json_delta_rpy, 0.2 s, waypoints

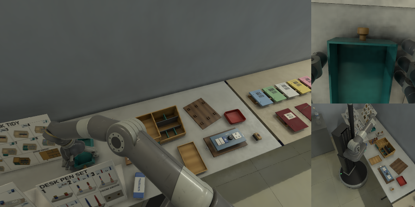R -88 674 36, -9 -15 -99, -84 54 0, 118, tips 0 -72 176, 30 69 178, 0 69 178, -30 69 178. Base. Head 38 53. Camera -2 203 876, 47 37 -80, 61 -79 0

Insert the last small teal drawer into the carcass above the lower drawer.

{"arm": {"position": {"x": 0.0, "y": 0.1, "z": 0.5}, "rotation": {"roll": 0.3, "pitch": 0.0, "yaw": 0.1}, "grip": 0.78, "thumb": {"thumb_x": 0.0, "thumb_y": -0.2, "thumb_z": -0.1}, "index": {"index_x": 0.0, "index_y": -0.2, "index_z": -0.1}, "middle": {"middle_x": 0.0, "middle_y": 0.3, "middle_z": 0.0}, "ring": {"ring_x": 0.0, "ring_y": 0.3, "ring_z": 0.0}}, "base": {"forward": 0.2, "left": 0.0, "turn_left": 0.0}, "head": {"pan": 0.1, "tilt": 0.0}}
